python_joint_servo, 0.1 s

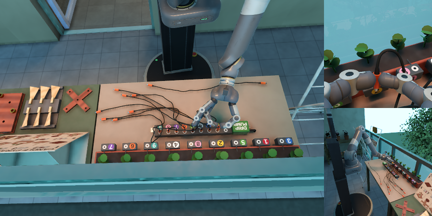R joints -50 49 -34 124 57 -48 122, 696 44 168, 86 -34 -39, -42 -90 -14, 3, tips 0 -16 158, 30 96 175, 0 11 161, -30 96 175. Torso joints 741. Base. Camera 961 -172 1009, -42 0 -91, 13 99 -7
arm.servo_j([-0.867, 0.855, -0.587, 2.164, 0.988, -0.837, 2.123])
arm.gripper.move(0.003)
arm.move_thumb(0.000, -0.016, 0.158)
arm.move_index(0.030, 0.096, 0.175)
arm.move_middle(0.000, 0.011, 0.161)
arm.move_ring(-0.030, 0.096, 0.175)
torso.move(0.741)
base.move(0.000, 0.000, 0.000)

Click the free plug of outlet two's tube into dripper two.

arm.servo_j([-0.908, 1.030, -0.620, 2.063, 1.172, -0.921, 2.076])
arm.gripper.move(0.000)
arm.move_thumb(0.000, 0.001, 0.147)
arm.move_index(0.030, 0.095, 0.176)
arm.move_middle(0.000, -0.016, 0.141)
arm.move_ring(-0.030, 0.095, 0.176)
